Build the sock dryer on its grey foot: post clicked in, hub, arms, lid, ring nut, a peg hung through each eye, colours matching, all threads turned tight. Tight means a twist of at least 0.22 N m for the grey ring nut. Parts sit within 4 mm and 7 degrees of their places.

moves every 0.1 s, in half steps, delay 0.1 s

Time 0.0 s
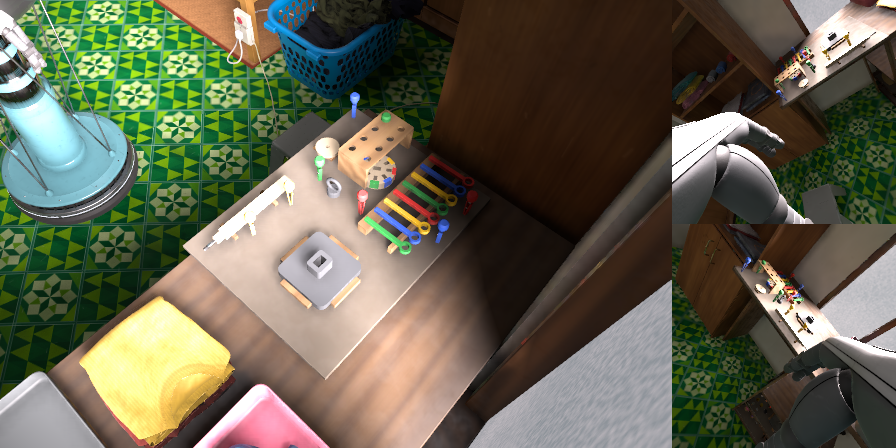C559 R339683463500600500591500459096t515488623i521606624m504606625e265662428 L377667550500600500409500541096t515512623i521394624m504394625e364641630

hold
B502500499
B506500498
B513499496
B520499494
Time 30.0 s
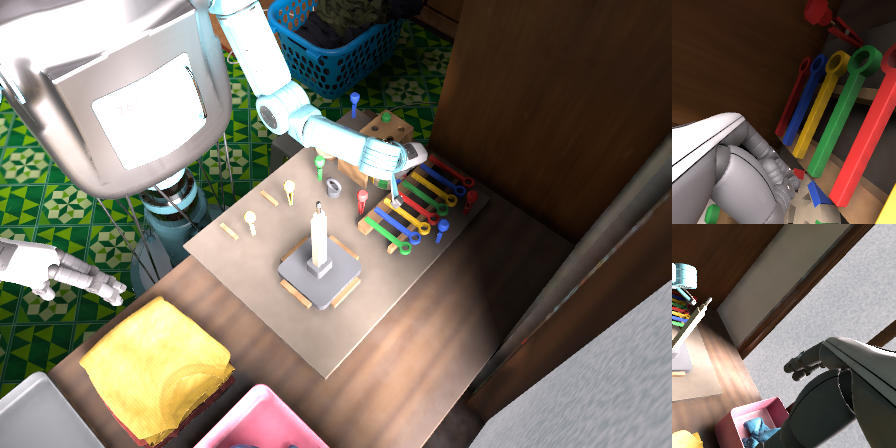C559 R417660322534594496593466489096t515488623i521606624m504606625e312644340 L541737434487593533417509445000t521456580i518455624m506456575e474708454

L502490499
L499480498i499495502
L497468492503496505500
L495460489508492512500i500501500e512476461
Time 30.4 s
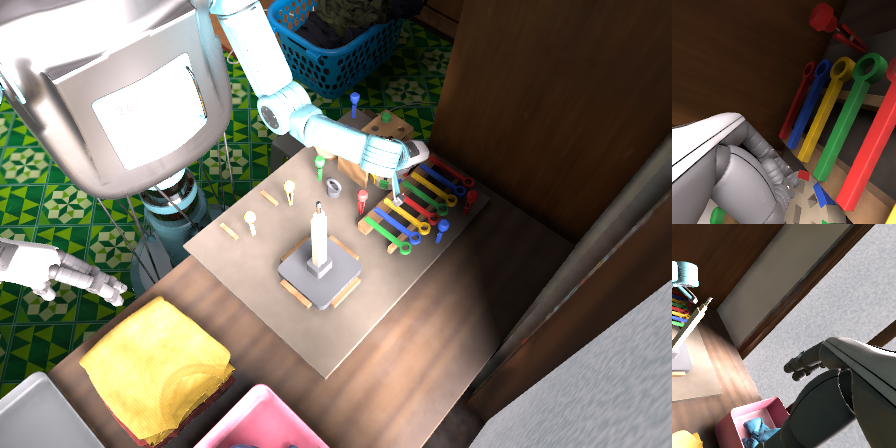C559 R417660322534594496593466489096t515488623i521606624m504606625e312644340 L541734434487593534417509444000t521456581i517450625m506456575e475708453

L493448483513484520500e506454422
L491442479515480526500e500432399
L492450481512486521500e499436419
L494466487509494513500e499458452
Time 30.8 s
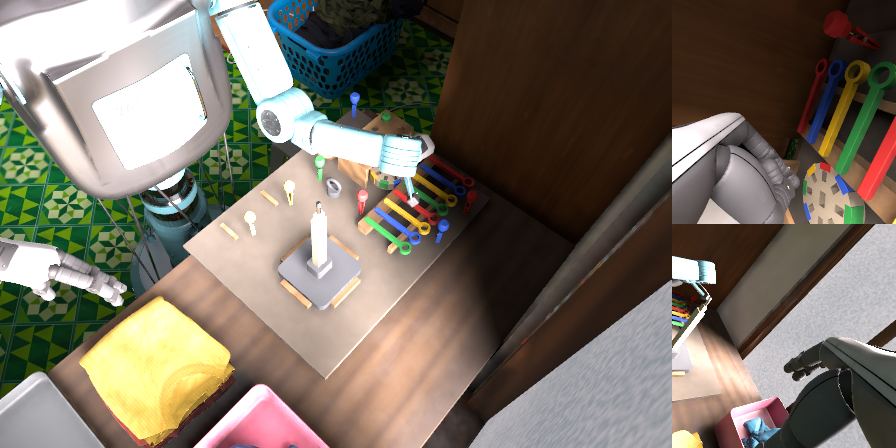C559 R417660322534594496593466489096t515488623i521606624m504606625e312644340 L539723430469587538423501436000t521456581i517453624m506456575e476698439

L497484495e500480478
hold
hold
hold
L500500500t500500502i500496501
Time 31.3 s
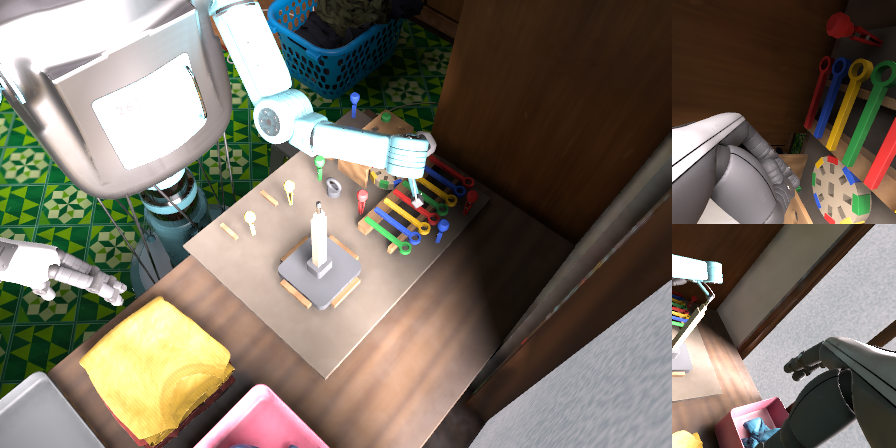C559 R417660322534594496593466489096t515488623i521606624m504606625e312644340 L538720429465585541424500435000t521456581i517453624m506456575e476693433

Lt499502517i499484504m499499511
Lt497519538i499466505m498490532
Lt495542540i502450500m498461546
Lt495551524i504463498m499441536
Lt498536506m500450516
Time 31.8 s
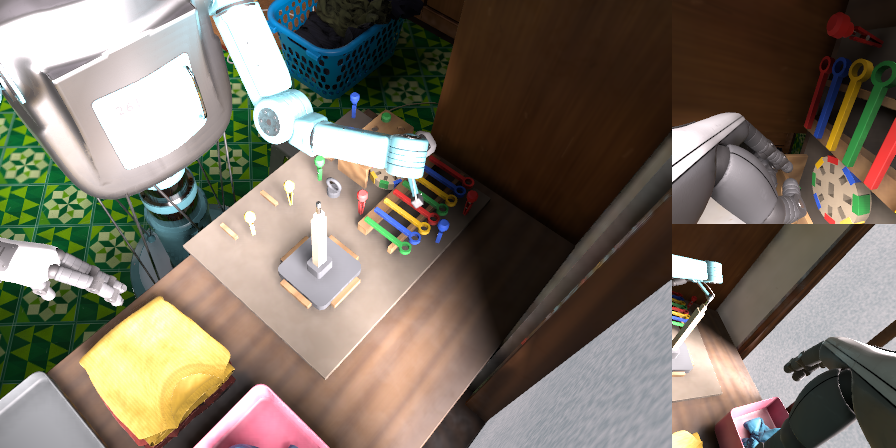C559 R417660322534594496593466489096t515488623i521606624m504606625e312644340 L538720429466585541424500435026t518473618i517420629m504444610e476693433

Lt499519498i503489497
Lm500491499
hold
L499506503499498498500
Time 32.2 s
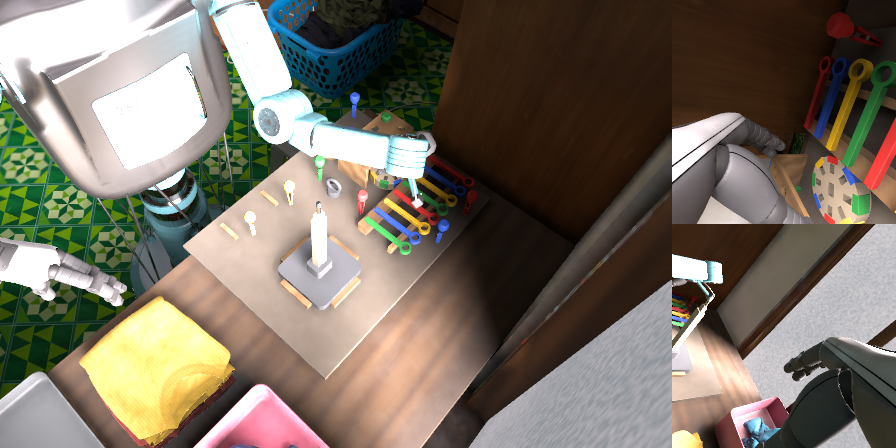C559 R417660322534594496593466489096t515488623i521606624m504606625e312644340 L538720429466585541424500435096t515511624i521396625m504395626e476693433

L499514506495494496500
L498528511493490493500e497518517
L498542516489486491500e496528527
L499550520487484487500e493532533
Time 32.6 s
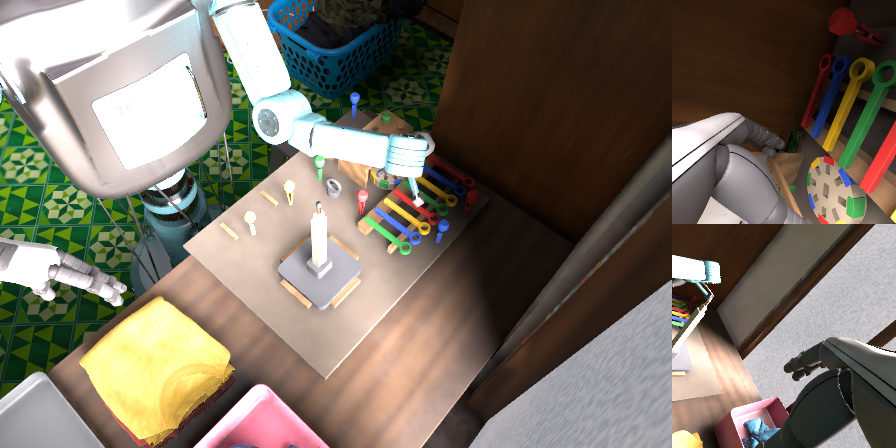C559 R417660322534594496593466489096t515488623i521606624m504606625e312644340 L538723430467587537427501432096t515512623i521395624m504394625e476694434

L498552518486484486500e489532534
L492550517489488491500e490530536
L490548514e493526533
L491538511e496520529
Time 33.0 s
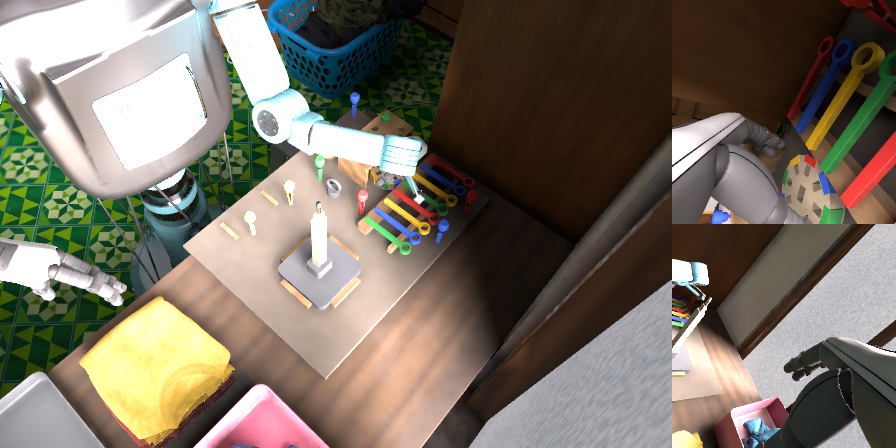C559 R417660322534594496593466489096t515488623i521606624m504606625e312644340 L537734434471592525435500424096t515512623i521395624m504394625e474701441

L491528508e497516521
L494516506t500496501i500504501m500505500e497510514
Le499504506
Lt500494501i500506501m500505500
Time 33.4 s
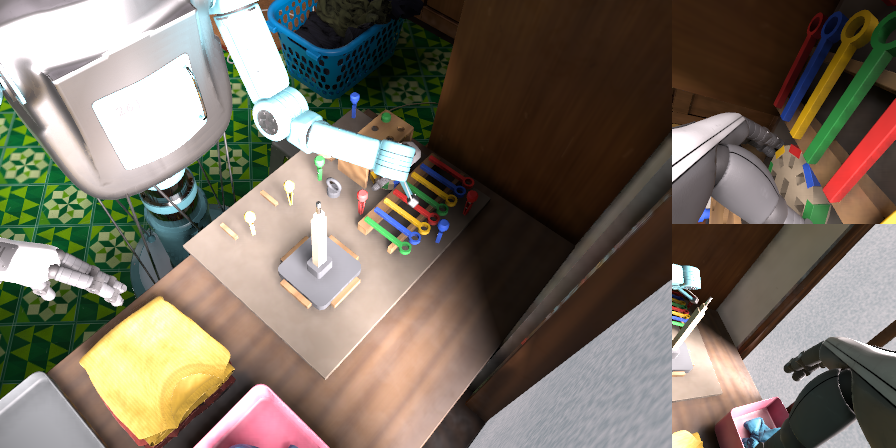C559 R417660322534594496593466489096t515488623i521606624m504606625e312644340 L535740436471593525435500424096t515511623i521396625m504395625e473705446

Lt500494500i500506500m500505500
Lt500495500m500505500
Li500504500m500505500
Lt500501500i500505500m500505500
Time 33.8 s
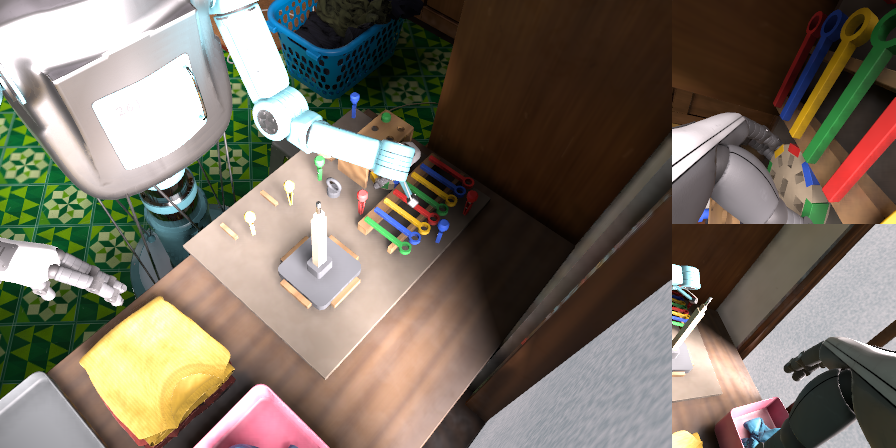C559 R417660322534594496593466489096t515488623i521606624m504606625e312644340 L535740436471593524435500424086t516503624i521404625m504402625e473705446

Li499500500m500505500
Lt500490501i500503500m500501500
Lt500480501i500508501m500501500
Lt500475501i500513501m500504500
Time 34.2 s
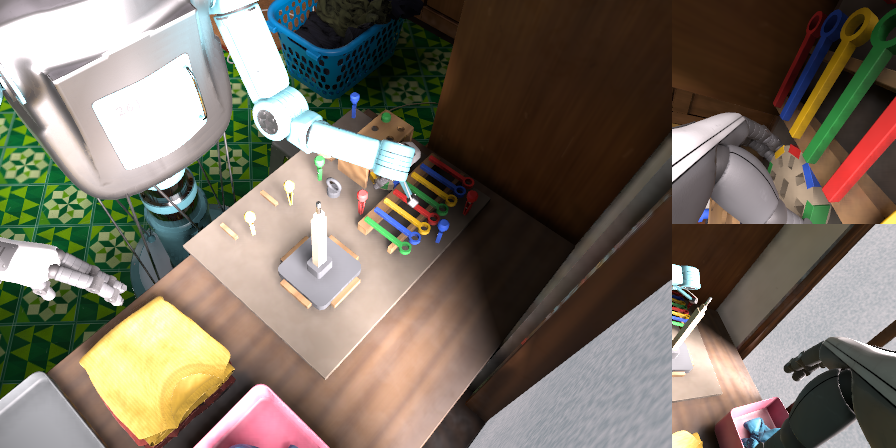C559 R417660322534594496593466489096t515488623i521606624m504606625e312644340 L535740436471593524435500424084t516504624i521406625m504405625e473705446

Lt500478501m500507500
Lt501479500i499515501m500509500
hold
L500498500
L499492506504500502500
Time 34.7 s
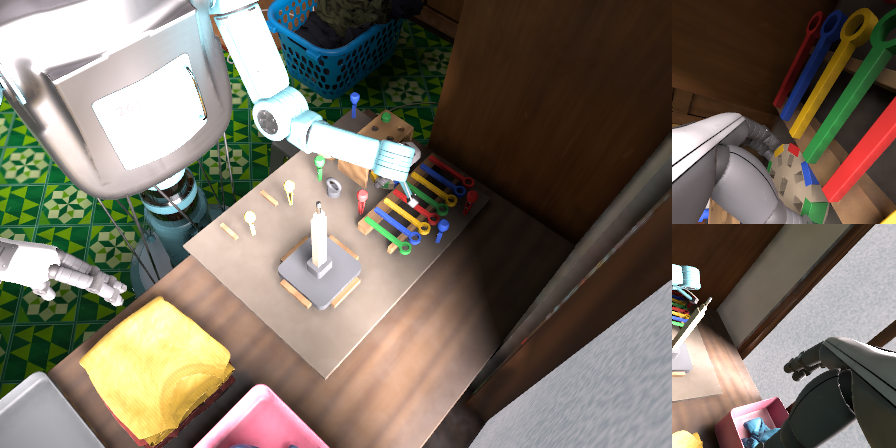C559 R417660322534594496593466489096t515488623i521606624m504606625e312644340 L535740436471593524435500424081t515501624i521406625m504404625e473705446

L500484507506500506500e502492492
L501480509e500490486
L502480506500500500500e494496492
L503478508493500493500e493508504
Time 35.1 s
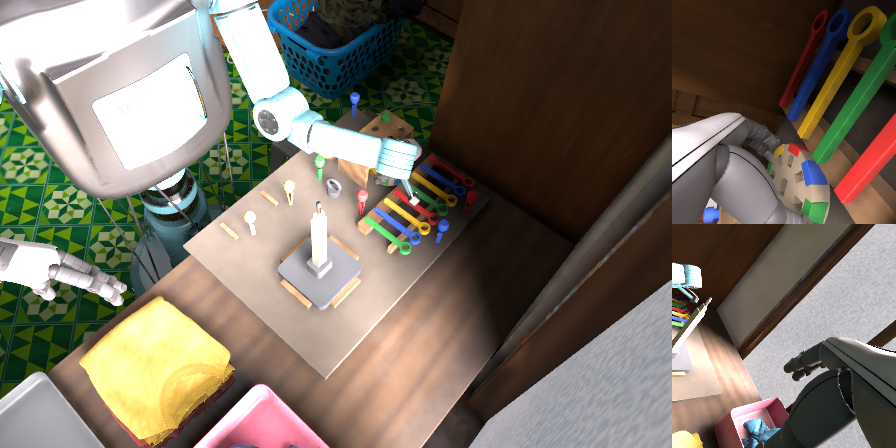C559 R417659322534594496593466489096t515488623i521606624m504606625e312644340 L535737437469591527435500424081t515501624i521406625m504404625e473703444

L506478506488500486500e493514514
L508478504487500484500e494514521
L510480501486500483500e497512521
L512486497482500481500e497512524
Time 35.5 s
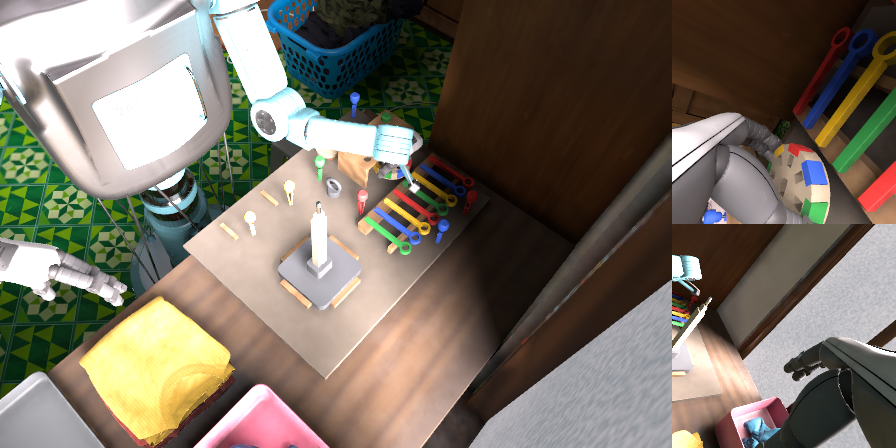C559 R417660322534594496593466489096t515488623i521606624m504606625e312644340 L537733438476595520435500424081t515501624i521406625m504404625e472706447

L513488491482500481500e499514527
L513490491482500481500e503512527
L515490490487500484500e508506519
L518490488
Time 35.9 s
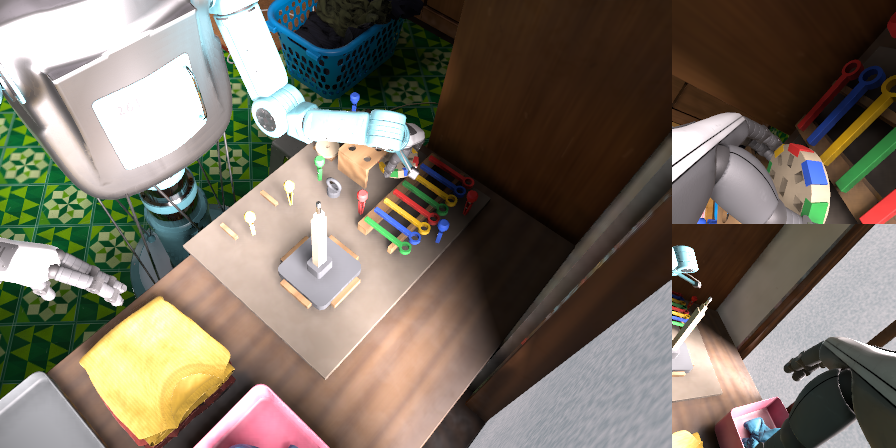C559 R417660322534594496593466489096t515488623i521606624m504606625e312644340 L540730436490599508435500424081t515501624i521406625m504404625e472708452

L521490484
L521488481499500498500
L521480481
L521470481
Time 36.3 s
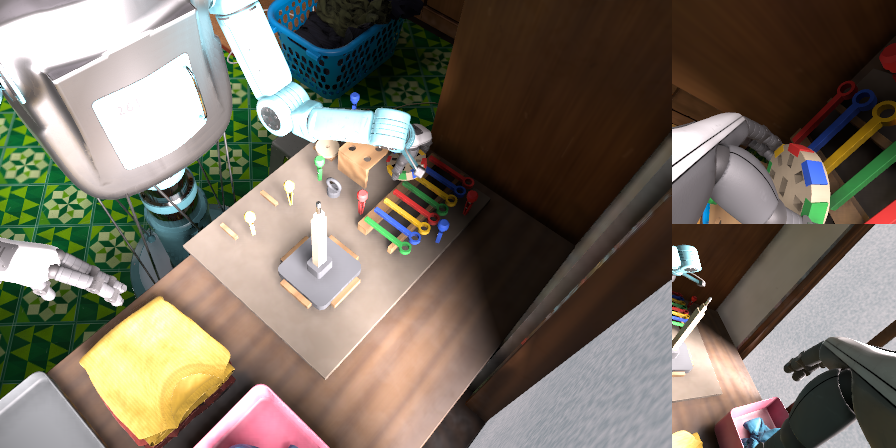C559 R417660322534594496593466489096t515488623i521606624m504606625e312644340 L544728433494600505435500424081t515501624i521406625m504404625e475706451

L519458482e522474471
L518444483
L518436476497504499500
L519436461495512496500
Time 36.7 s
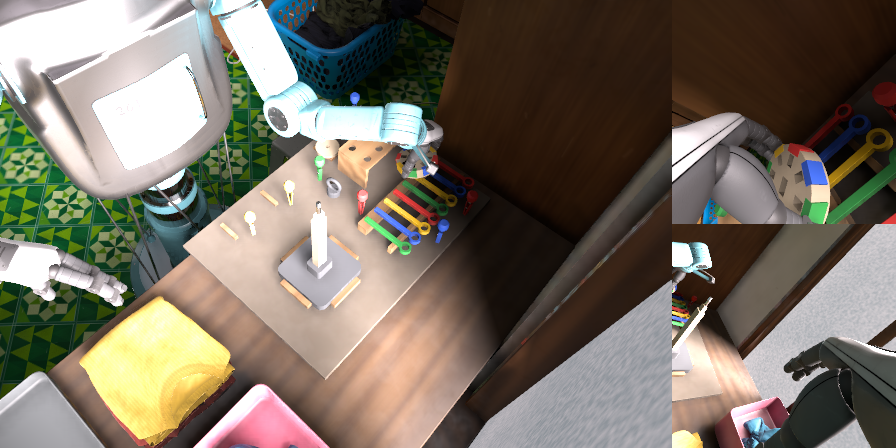C559 R417660322534594496593466489096t515488623i521606624m504606625e312644340 L548720429494600505435500424081t515501624i521406625m504404625e480701446

L522430442493520493500
L522420425492530491500
L518410416492534488500e527452468
L513404412496536486500e523450470
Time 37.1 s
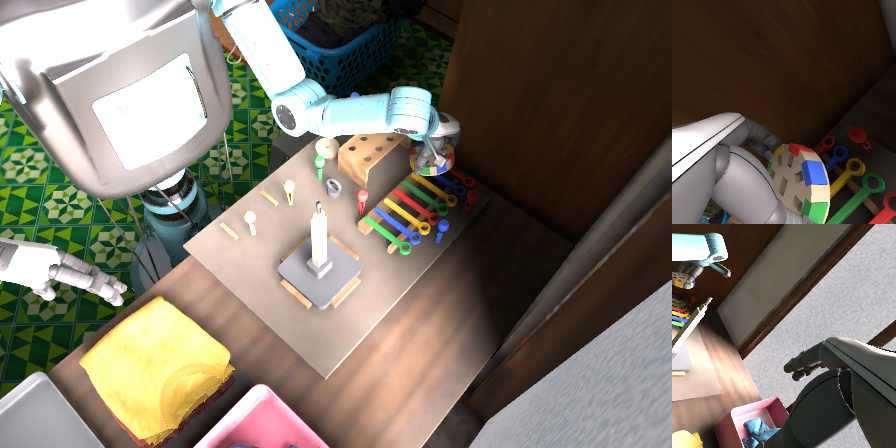C559 R417660322534594496593466489096t515488623i521606624m504606625e312644340 L553705417499600501425500434081t515501624i521406625m504404625e485693439

L506402412499538484500e522450471
L496402411501540483500e518450473
L487402412502542482500e516452477
L479400415503542479500e518452481
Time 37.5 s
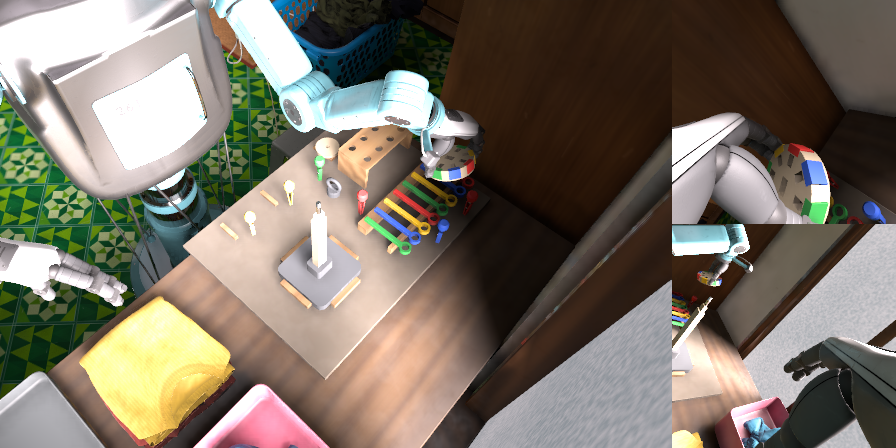C559 R417660322534594496593466489096t515488623i521606624m504606625e312644340 L555684398510599499410509457081t515501624i521406625m504404625e490682433

L472402418499540477500e510456479
L469400422492538477500e507458481
L463400423487538477500e507462486
L455402429486540476500e509464489
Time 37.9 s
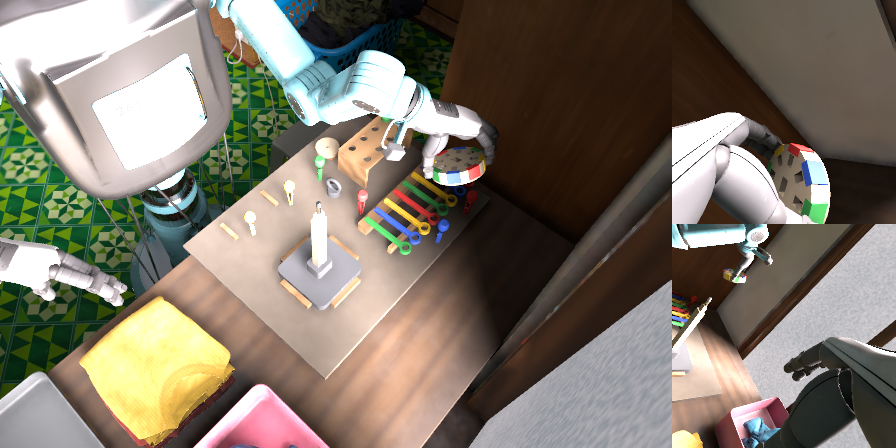C559 R417660322534594496593466489096t515488623i521606624m504606625e312644340 L551663380525596493404524485081t515501624i521406625m504404625e492672428

L443408430489542476500e506466491
L433412432492542477500e499468488
L421422435496544476500e503468491
L409434436502548477500e501472490
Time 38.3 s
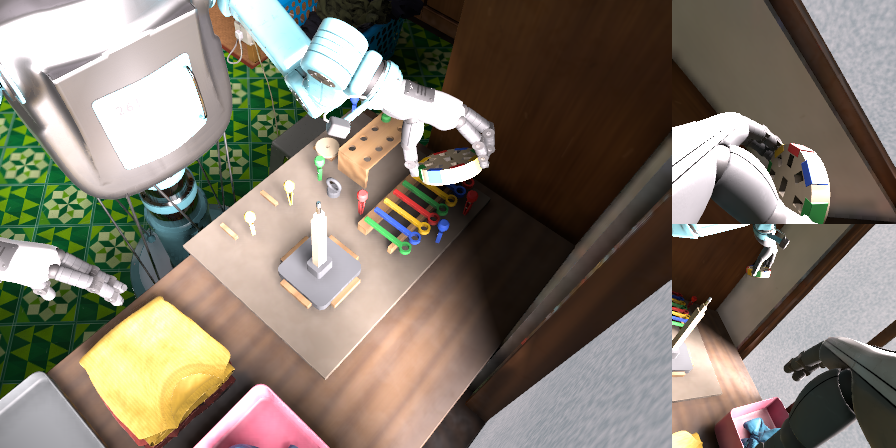C559 R417659322534594496593466489096t515488623i521606624m504606625e312644340 L540643365537590477409541511081t515501624i521406625m504405625e493665426

L397450443507550478500e503474493
L386468448513554479500e497482492
L382496461523554480500e508480502
L384528477534552482500e523472513
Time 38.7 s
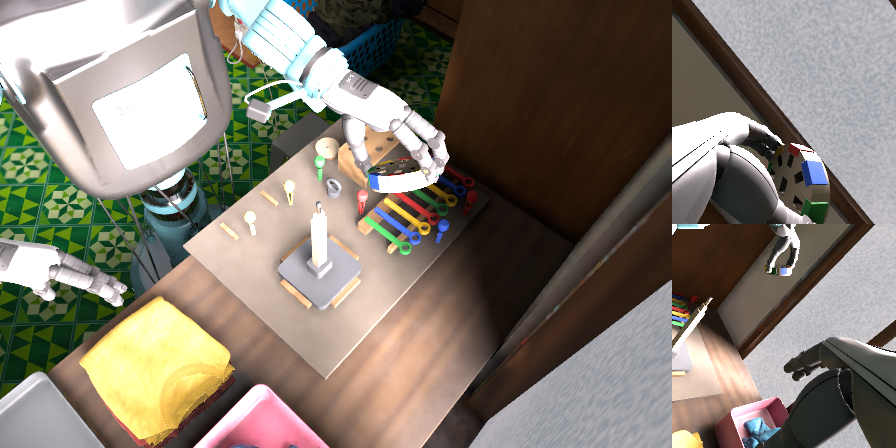C559 R417660322534594496593466489096t515488623i521606624m504606625e312644340 L518632352542585467427553544081t515501624i521406625m504405625e494659424

L400560502543546488500e536470524
L423588525550538496500e540472531
L449602546553526501500e543472536
L473604564554516505500e544468540
